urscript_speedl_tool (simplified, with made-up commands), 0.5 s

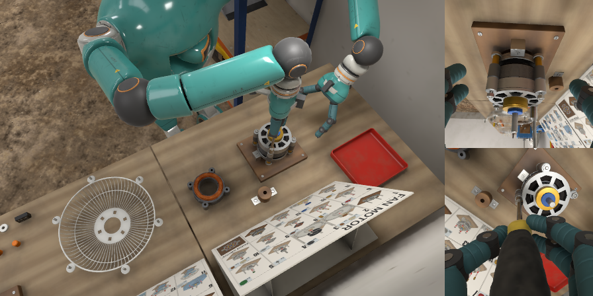R 114 686 424, 1 100 0, 32 0 95, 15, tips 0 -17 145, 12 15 146, -12 16 146. L 223 804 525, -50 82 -28, 48 -1 -88, 105, tips 0 61 146, 12 -60 147, -12 -61 147. Base. Camera 930, -2 88 47, 100 3 0

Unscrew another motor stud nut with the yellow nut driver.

right: speedl(in_tool([-0.002, 0.003, -0.001, 0.00, 0.00, -2.22]), a=5)
right: rq_move(254)
right: set_thumb([0.000, 0.000, 0.000])
right: set_index([0.000, 0.000, 0.000])
right: set_middle([0.000, 0.000, 0.000])
left: speedl(in_tool([0.000, 0.000, 0.000, 0.00, 0.00, 0.00]), a=5)
left: rq_move(42)
left: set_thumb([0.000, 0.000, 0.000])
left: set_index([0.000, 0.000, 0.000])
left: set_middle([0.000, 0.000, 0.000])
set_base([0.000, 0.000, 0.000])
